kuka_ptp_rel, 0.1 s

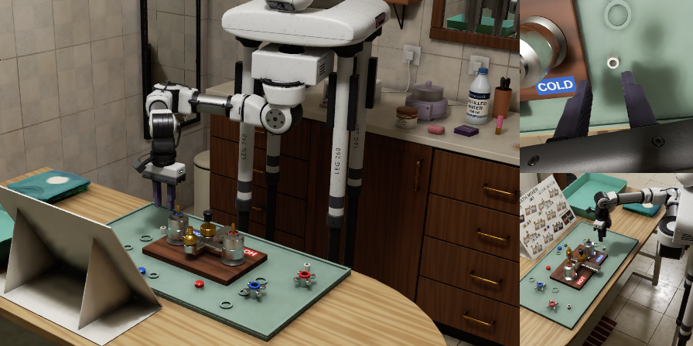R joints 91 91 -84 121 -86 94 39, 597 -207 104, 0 0 -100, -15 -99 0, 31. Torso joints 608. Base. Camera 2271 661 935, -88 -31 -36, -35 94 3

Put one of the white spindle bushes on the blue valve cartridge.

PTP_REL {A1 0.26, A2 -0.70, A3 -1.39, A4 0.04, A5 -1.46, A6 -0.81, A7 -2.53}
